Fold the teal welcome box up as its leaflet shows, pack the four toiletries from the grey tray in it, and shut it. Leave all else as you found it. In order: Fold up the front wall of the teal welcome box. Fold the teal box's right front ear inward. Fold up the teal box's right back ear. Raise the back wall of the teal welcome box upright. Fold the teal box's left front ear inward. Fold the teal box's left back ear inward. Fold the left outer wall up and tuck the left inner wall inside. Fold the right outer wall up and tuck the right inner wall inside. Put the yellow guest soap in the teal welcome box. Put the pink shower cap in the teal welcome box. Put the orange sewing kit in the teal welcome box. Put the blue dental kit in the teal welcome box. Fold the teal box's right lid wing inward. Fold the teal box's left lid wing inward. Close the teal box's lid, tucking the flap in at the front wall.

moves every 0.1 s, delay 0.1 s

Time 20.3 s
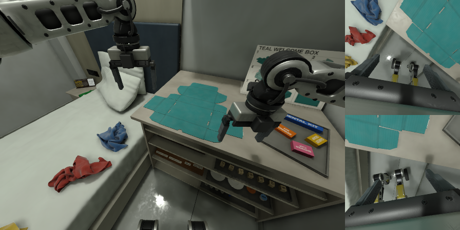C542 R552576304500600500600500497110e616531271 L469553345500600500600500497110e415509299 E501542

hold
E491503
E472508
E453514
E449515
E464511
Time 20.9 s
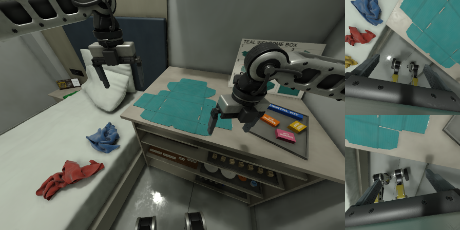C544 R540576312500600500599500512110e608530289 L452552339500600500599500512110e405508286 E492545

hold
hold
hold
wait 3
B500500501
B502500508
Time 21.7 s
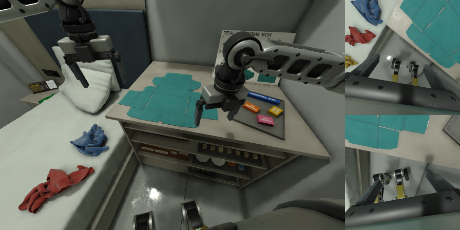C546 R535575315500600500598500519110e604530296 L445551336500600500598500518110e402508280 E489546

B506500521
B510500535
R499500501 L498501500 B513501548
B516501558
R498500500 B519501566
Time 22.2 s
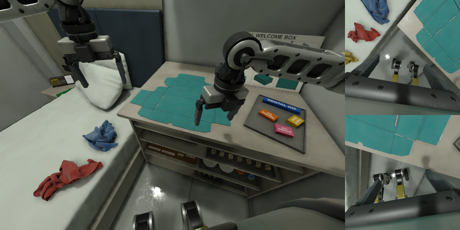C546 R535575315500600500598500519110e604530297 L444551336500600500598500518110e401508280 E489546

B520501572
L500500500 B520501575
B520502574
B520502570
B518501564
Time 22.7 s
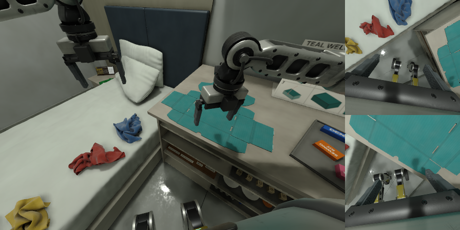C546 R535575315500600500598500519110e604530297 L444551336500600500598500518110e401508280 E489546

B515500556
B512500546
B509501533
R501500500 L501500501 B505501519
B502500505
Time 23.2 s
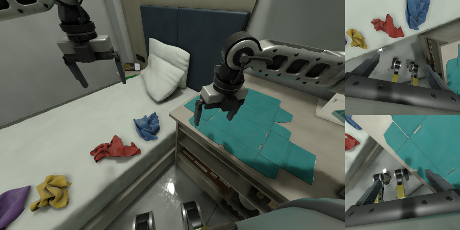C546 R535575315500600500598500519110e604530297 L445552336500600500598500518110e402508280 E489546

R502500499 B501499492
L501500500 B502500481
B503500470
R500500500 L501500500 B504500460
B505500451
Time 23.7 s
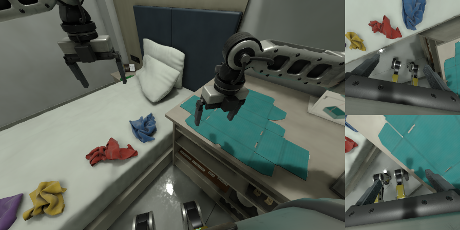C546 R535575315500600500598500519110e604530296 L445552337500600500598500518110e402508280 E489546

R501500500 B506500443
L500500501 B507499436
B507499430
R501500500 B507500425
B508500421
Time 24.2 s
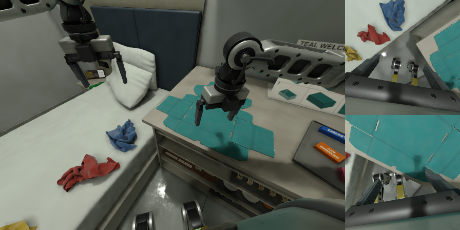C546 R535575314500600500598500519110e604530296 L445551337500600500598500518110e402508280 E489546

L500500500 B508499420
B508499420
B508499422
B508500425
B507500430
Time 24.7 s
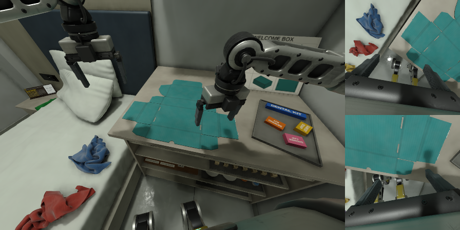C546 R535575314500600500598500519110e604530296 L445551337500600500598500518110e402508280 E489546

B506500436
B506499443
B505500451
L499500500 B504500460
B503500470
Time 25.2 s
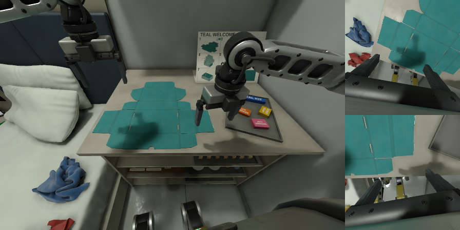C546 R535575314500600500598500519110e604530296 L445551337500600500598500518110e402508280 E489546

R499500500 L499500499 B502500481
B501500492
L499500499
hold
hold
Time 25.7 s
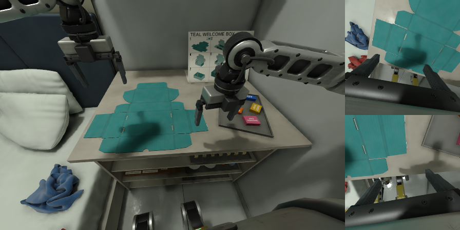C546 R535575315500600500598500519110e604530296 L445551336500600500598500518110e402508280 E489546

hold
R492502505498508501500 L497506499500493497495
R483503510496516503496 L494513498499484495487
R476505514494523504500 L491519498499478492500
R472506516494527505497 L490521498499475491492
R470506517494529505500 L490521497499473490500
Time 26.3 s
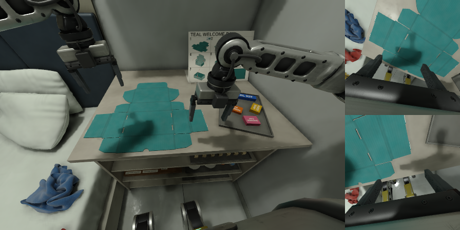C546 R527577319495600494600505492103e597532302 L442557336509600500590492542089e395513276 E489546

R470506517494529505500 L490522497499472490491
R471506517493529506500 L490522497500473490500
R471506517493529506495 L489522497499473491492
R471506517494529505500 L489522497499473490500
R470506517494529505497e484503508 L490522498499473490492e484509480
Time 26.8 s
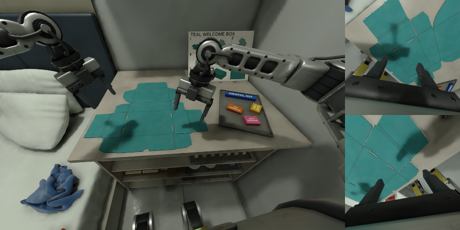C546 R512580329480597488580510441098e588535308 L436569334525597507555480581072e385521267 E489546

R470506517494530506500 L490522498499472490500e485510480
R471506517494530506500 L491524497499472491492e486512480
R471507517493529505500 L494530497499473491500
R470508517493528505495 L499535498500476491500
R467514516494528505500 L507536500500484494500
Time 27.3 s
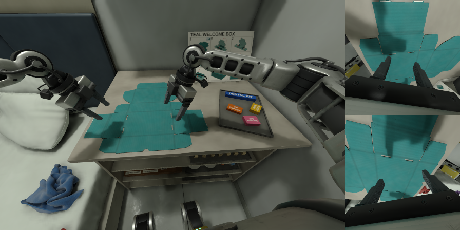C546 R496584338465593492536505407090e579538312 L432584333535591521505476597056e378528258 E489546

R466520515494526505500 L513532501
R471527509496517503500 L511520500
R478530503499507501500 L504507500500500500500
R488520499
L500499500
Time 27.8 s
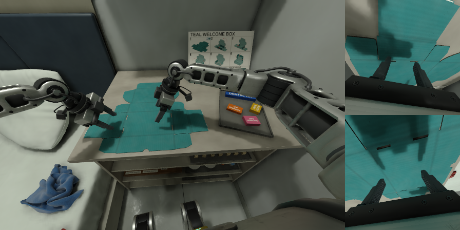C546 R481597343458591497506500400090e569545314 L436595333536590525494476597056e379532259 E489546

R500500500
hold
R500501500
R500504500 L499504500
R500509500 L499509501
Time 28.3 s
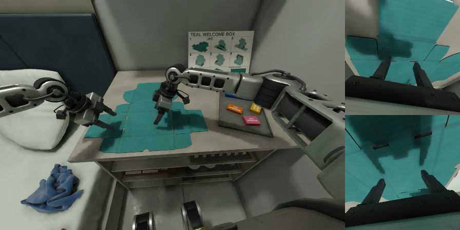C546 R481597343458591498506500400090e569545314 L436595333536590525495476597056e379532259 E489546

R500511501 L499512501
R500511501 L500511501
R500511500 L500511500
R500512498 L500511498
R502508491 L502508490500499500500
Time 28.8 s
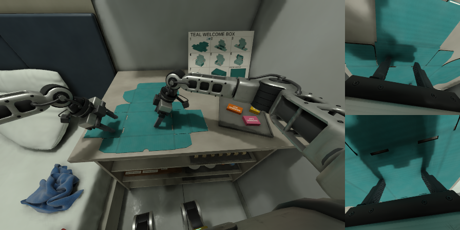C546 R480602344457590498506501400090e568548313 L436601333536590525494475597056e379534260 E489546

R505508481499498500500 L505506480500498500500
R507508470499496499500 L509506467499497500500e491495483
R509508463500495499500 L511507459498496500500e489496478
R508508465500496499500 L510507461498496500500
R506508472499497499500 L508507469
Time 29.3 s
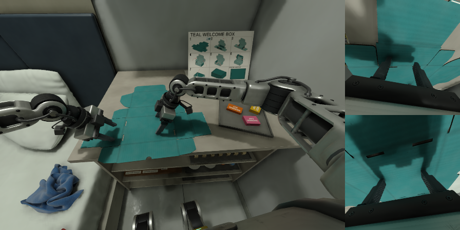C546 R483602331457590496511501401089e575548312 L439600319534590527489475596055e374532251 E489546

R504508483 L505506482499499499500
R502508491500499499500
hold
L502506497
hold
L502504497
R500509497 L502493497
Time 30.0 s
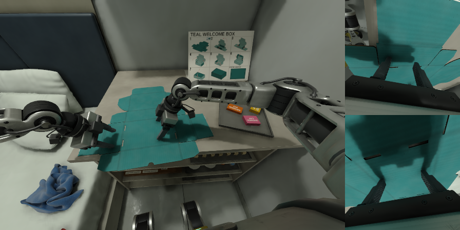C546 R484602327457590495513501401089e577548311 L440600315534590527488475596055e374532249 E489546

R500511497 L505482495499500500520
R501512497 L520481488501499499500
R501513497 L538488479501499498532
L550495472501500498500
L552500470501500498514e512502526
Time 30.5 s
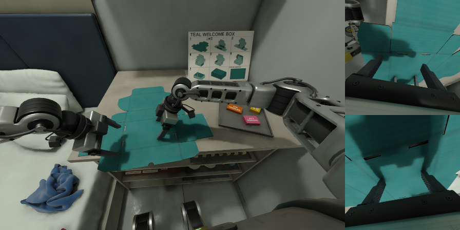C545 R484602327457590495513501401089e577548311 L454593306536589528487475596096e375531252 E489546

L546503473501499497500e514505527
L536505480501499497500
L520512492503500499500
L506520504505500500500
L499523509505500501500
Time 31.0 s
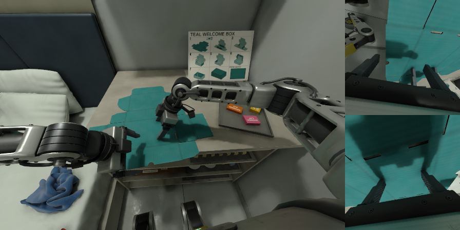C545 R484602327457590495513501401089e577548311 L470598298538586533486470594110e380537262 E489546

L498519510505500501500
L498509509
L498499508501500500496
L498491506
L499486503499500500484
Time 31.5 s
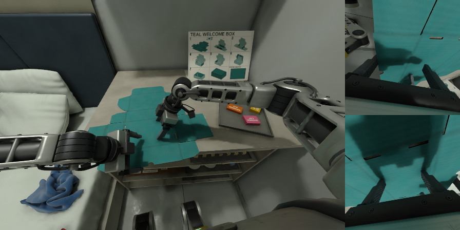C545 R484602327457590495513501401089e577548311 L469602301537585537486466593107e381539263 E489546

L499485502497499500500e499485502
L499485505496499499478
L500485504494500498500
L499485508494499498479
L499487507493499499500
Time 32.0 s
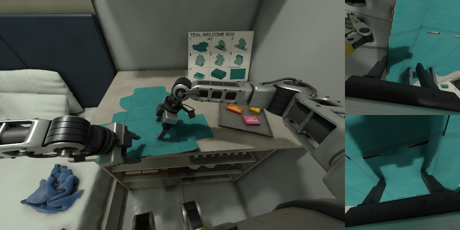C545 R484602328457590495512501401088e577548311 L469594301539588528486476596051e381533263 E489546

L498490510492499499480
L498491510491500498500
L498494511491499498483
L498497510491499499500
L498499508492500499485
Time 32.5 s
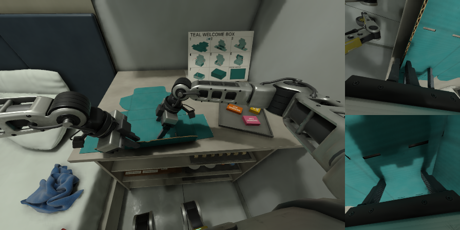C545 R484602328457590495512501401088e577548311 L469591305540591514485492599015e383530266 E489546

L499500503495500499500
L500501499
L500501498
hold
hold
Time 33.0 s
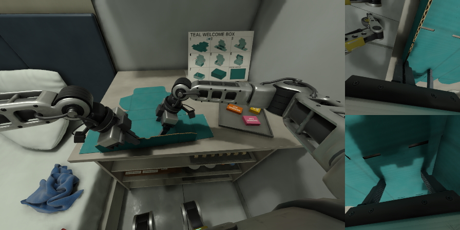C546 R484602328457590495512501401089e577548311 L469591306541591511486495599003e383530266 E489546

R500500496500499498483 L499504500498500499500
R501486495500499498460 L499507501
R505469496501500498462 L499510502498500499500
R513459496502501496465 L499512503499501500500
R527462491504501491500 L499513502
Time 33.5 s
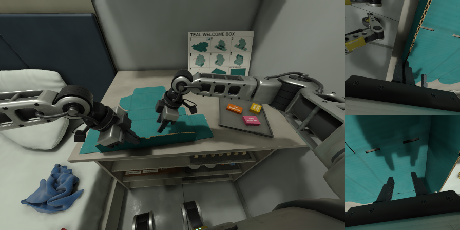C545 R487591325461592496513501401016e579542312 L469591306541591509487496599003e383530267 E489546

R540468486506500487484 L499513502499500500500
R548476480505500488500e529474489
R549485475504500490500
R546499472502500494500
R540513472
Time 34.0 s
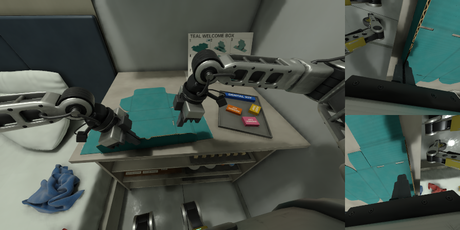C545 R511582313478597505513508401000e594533305 L469592307542590509487496599003e383531267 E489546

R527529481
R513538492
R504534507499500500500
R500523520498500501500
R494511529497500503500
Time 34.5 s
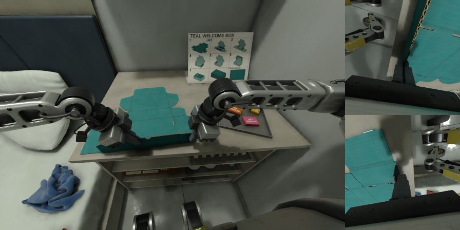C545 R518596312477597504513507401000e601540298 L468592307542590509487496599003e383531267 E489546

R487506531495500503500
R478505529495500503500
R470501522495500504500
R466499511493500504500
R465499501490500504500e471503517
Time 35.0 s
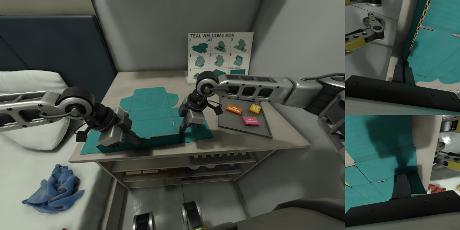C545 R506597323470595494513497401000e591543306 L468592307542590509487496599003e383531267 E489546

R467500489488501503500
R472500482489501503500
R480501478491501503500
R488502479493501502500
R494501487496500501500
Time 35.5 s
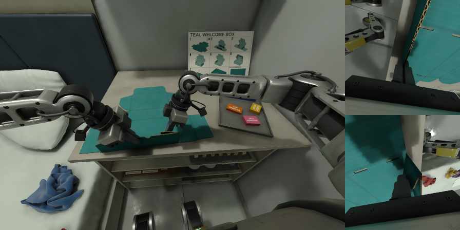C545 R493596314466591477512480403000e582544310 L468591306542590509487496599003e383530267 E489546

R498499498
R500489506503499499500
R502477514507499498500
R506469523510496497500
R510468528511491496500 L499513501
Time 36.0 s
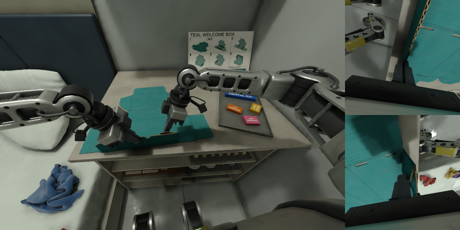C545 R494587319469594484515488402000e581539311 L468591306542590509487496599003e383530267 E489546

R515479528511480495500
R519494526511471494500
R520502526510466493500
R520504526509465494500
R520507526508465494500
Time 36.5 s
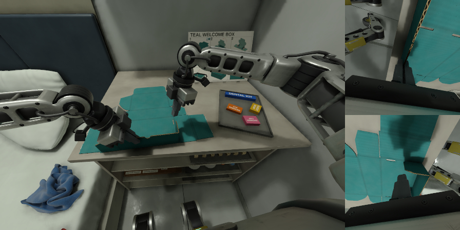C545 R504582332485598491561502421000e580533312 L469591306542590509487496599003e383530267 E489546

R521511527508464495500
R521516530507464496500
R521520532505464496500
R520523533504463497500e497503501
R520524533504464497500
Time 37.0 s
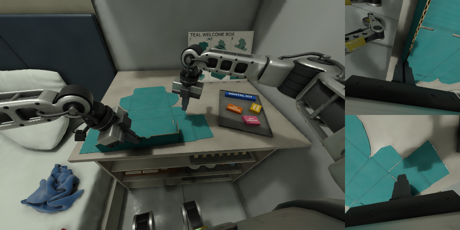C545 R516591348496600497597503476000e579535313 L469591306542590509487496599003e383530267 E489546

R518521530504469498500
R514518524503475498500
R508511514501485499500
hold
hold
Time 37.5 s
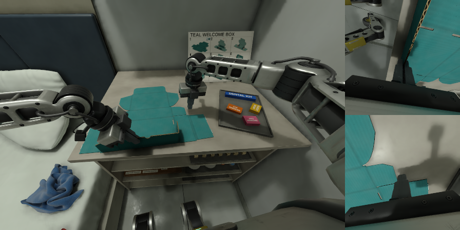C545 R522598358500600500599500513000e578537313 L468591306542590509487496599003e383530267 E489546

hold
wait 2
R499501502
R499502502
hold
hold
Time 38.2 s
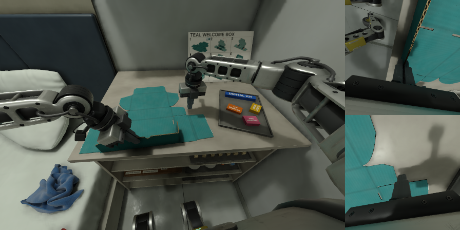C545 R522598358500600500599500513000e577537313 L468591306542590509487496599003e383530267 E489546

R499501501
hold
R499505501
R499513501
R498518500
R497516500
R495511500
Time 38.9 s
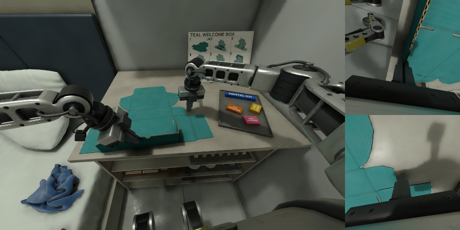C545 R521604357500600500599500513000e576540313 L468591306542590509487496599003e383530267 E489546

R492505500
R491503500500500501500
R492501500499500503500
R495499500499499508500
R494497500498499514500
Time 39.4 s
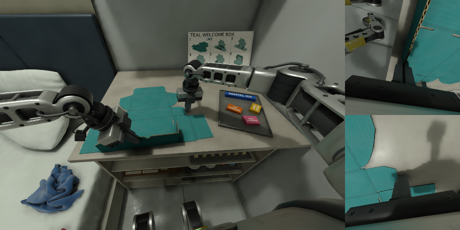C545 R519604358493600500599507513000e577540313 L468591306542590509487496599003e383530267 E489546

R494496499497500519500
R494495499496500521500
R493495498496499521500
R492494498497499521500
R491492498497499519500
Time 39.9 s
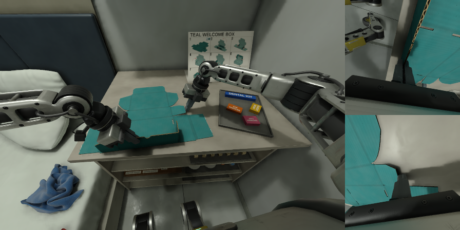C545 R518601358462592496592539511000e587545307 L468591306542590509487496599003e383530267 E489546

R489490497497499517500
R486489497498499513500
R482488496
R479487497500500499500
R476488497501500492500
